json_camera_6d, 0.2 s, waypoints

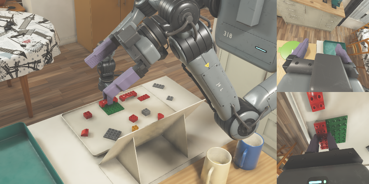R -156 43 1628, -3 83 56, 57 47 -67, 30. L -78 -35 665, -78 63 6, -47 -64 61, 94. Base. Camera 984, 3 -83 -56
{"right": {"position": [-0.156, 0.043, 1.628], "rotation": [0.819, -0.306, 0.486, 0.574, 0.473, -0.668], "gripper": 0.030}, "left": {"position": [-0.078, -0.035, 0.665], "rotation": [-0.422, -0.444, -0.790, -0.466, -0.642, 0.609], "gripper": 0.094}, "base": [0.000, 0.000, 0.000]}

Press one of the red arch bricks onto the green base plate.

{"right": {"position": [-0.155, 0.049, 1.632], "rotation": [0.818, -0.300, 0.490, 0.574, 0.477, -0.666], "gripper": 0.001}, "left": {"position": [-0.078, -0.035, 0.665], "rotation": [-0.423, -0.444, -0.790, -0.466, -0.641, 0.610], "gripper": 0.094}, "base": [0.000, 0.000, 0.000]}
